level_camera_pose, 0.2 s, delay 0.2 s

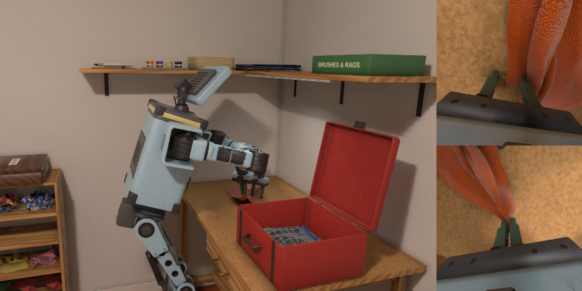R 151 679 1967, 9 99 14, 87 -1 -50, 6. L 244 752 2137, -6 100 6, -83 -8 55, 45. Base. Camera 767, 0 21 98, 100 -2 0
R538670742509599514587499450006 L561688784494600506417492555045 B500500500

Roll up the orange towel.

L560689785494600503415494552041
